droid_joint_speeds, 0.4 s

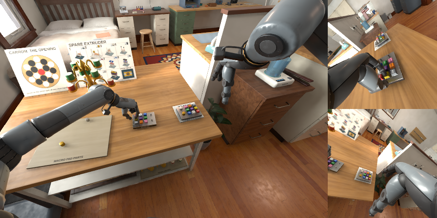R joints 58 70 -24 118 -111 97 -129, 489 -155 1143, 0 0 -100, 100 0 0, 96, tips 17 -13 122, 29 106 124, 6 107 125, -18 107 121. L joints 37 59 -43 94 90 -53 -34, 598 206 849, 0 -5 -100, -48 87 -5, 5, tips 17 -30 123, 25 -59 124, 6 -44 75, -13 -40 67. Torso joints 649. Camera 126 4 1406, 70 5 -72, 7 -100 0

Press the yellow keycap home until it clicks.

[-0.01, 0.02, 0.02, 0.02, 0.01, 0.00, 0.00, 0.00, 0.000, 0.000, 0.000, 0.000, 0.000, 0.000, 0.000, 0.000, 0.000, 0.000, 0.000, 0.000, 0.01, 0.06, 0.03, 0.09, 0.01, -0.04, 0.06, 0.81, 0.000, 0.010, -0.001, 0.000, -0.019, -0.002, 0.000, 0.000, 0.000, 0.000, 0.000, 0.000, 0.000]
